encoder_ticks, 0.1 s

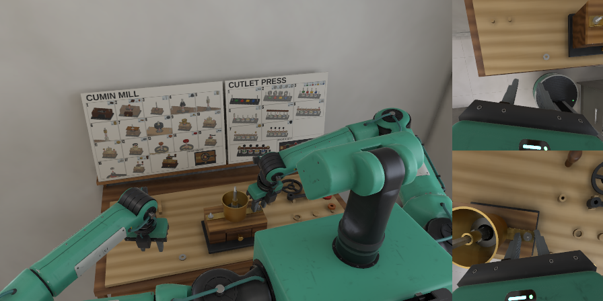R joints 103 22 -109 111 -98 68 75, 543 -14 114, 25 7 -97, 26 -96 0, 29. L joints 98 87 -93 137 -94 81 34, 414 359 164, 24 -8 -97, -30 -95 0, 40. Torso joints 641. Camera -290 343 932, 80 -23 -55, -27 -96 0
3225,2297,809,3306,930,2825,2907,29,3158,3033,995,3612,978,2970,2432,40,641

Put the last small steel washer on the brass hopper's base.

3232,2299,814,3310,938,2832,2906,30,3159,3033,995,3612,979,2970,2432,40,641
